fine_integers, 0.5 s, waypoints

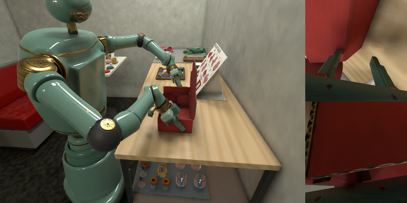R 578 -100 832, 63 -2 -77, 2 100 -1, 9. L 578 177 880, 41 -58 -70, 3 78 -63, 60. Base. Camera 537 -688 1300, -13 86 -50, 99 13 -4
57829,-10004,83210,242,24535,-184,939,57827,17705,88036,-1608,25726,-9122,5964,0,0,0

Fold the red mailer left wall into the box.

57898,-10060,82016,220,24043,-279,639,58228,13682,88552,-1836,24752,-7800,4442,3,1,0
